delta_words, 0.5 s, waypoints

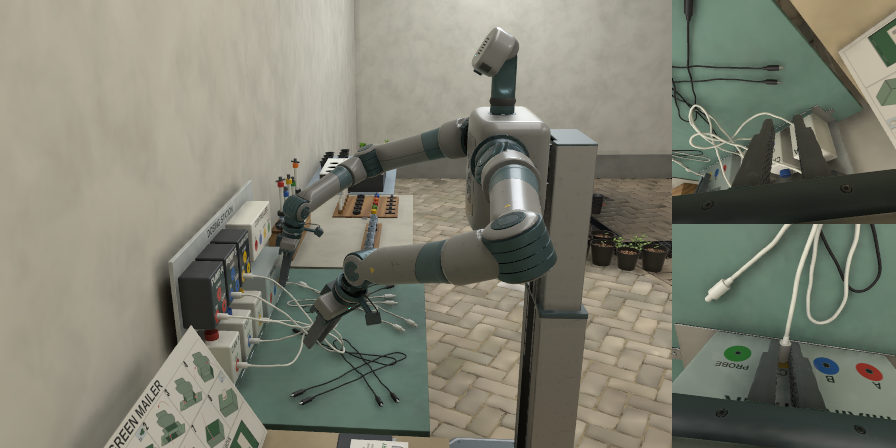R -199 827 1933, -23 97 4, -12 1 -99, 13. L -68 691 1283, -44 81 38, -66 0 -75, 25. Base. Camera 887, -1 31 95, 100 3 0

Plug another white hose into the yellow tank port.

R down 2 tipaway 0 close 13 L left 5 down 2 away 1 tipaway 0 B501500501
